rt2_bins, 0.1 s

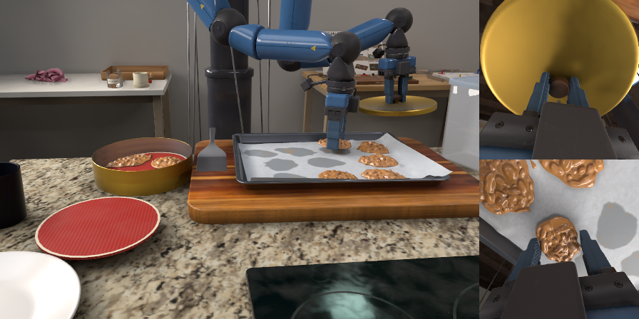R 411 237 62, 0 0 -100, 88 -48 0, 62. L 186 490 115, 3 9 -99, 7 -99 -9, 30. Base. Camera 1324 -80 369, -93 8 -36, 8 100 0

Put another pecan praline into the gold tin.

0 131 114 137 128 128 120 93 128 128 128 128 128 128 255 128 128 128
